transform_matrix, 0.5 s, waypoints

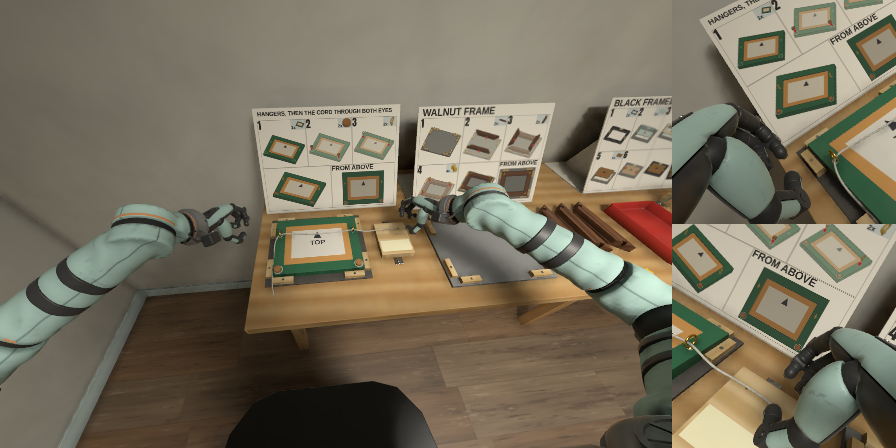R 513 -223 79, 2 43 -90, 99 10 7, 17, tips 13 18 91, 14 60 92, 5 36 63. L 485 167 115, 11 -40 -91, -98 9 -16, 8, tips 15 -25 90, 15 -54 91, 5 -37 62. Base. Head -5 42. Camera 135 -8 519, 66 -6 -75, -9 -100 1
right matrix: -0.126 0.992 0.022 0.513 0.895 0.104 0.434 -0.223 0.428 0.075 -0.901 0.079; gripper: 0.017; thumb: 0.013 0.018 0.091; index: 0.014 0.060 0.092; middle: 0.005 0.036 0.063
left matrix: -0.145 -0.983 0.113 0.485 -0.914 0.089 -0.396 0.167 0.379 -0.160 -0.911 0.115; gripper: 0.008; thumb: 0.015 -0.025 0.090; index: 0.015 -0.054 0.091; middle: 0.005 -0.037 0.062
base: 0.000 0.000 0.000
head: -0.087 0.732

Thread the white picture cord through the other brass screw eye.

right matrix: -0.016 0.985 0.173 0.482 0.927 -0.050 0.371 -0.225 0.374 0.166 -0.912 0.115
left matrix: -0.145 -0.983 0.113 0.485 -0.914 0.089 -0.395 0.167 0.379 -0.161 -0.912 0.115
base: 0.000 0.000 -0.001
head: -0.077 0.722
